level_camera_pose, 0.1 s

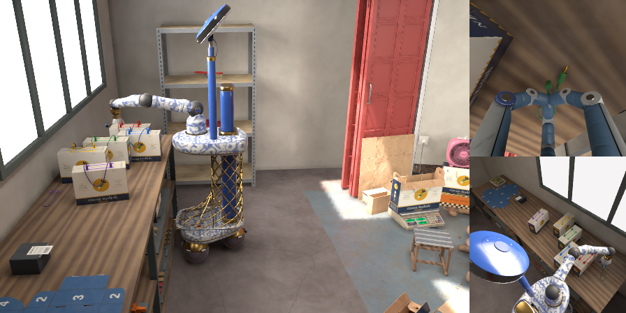R -850 978 2932, 5 100 4, -24 -3 97, 0, tips 0 -7 134, 7 5 134, -5 4 133. Base. Camera 1039, 0 36 93, 100 1 0
R287744983505600504476497597000t500500500i500500500m500500500 B500500500

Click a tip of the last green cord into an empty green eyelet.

R288747983505600504476497597000t500508494i491494493m506495495
